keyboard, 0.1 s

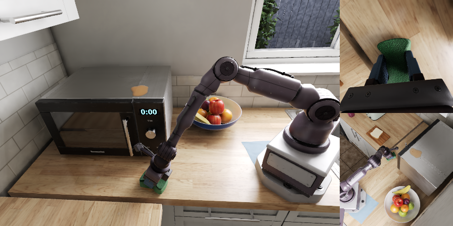R -92 590 460, -35 92 17, 43 0 90, 38. Camera 624, -2 55 84, 100 4 0

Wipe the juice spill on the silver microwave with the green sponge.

> x2
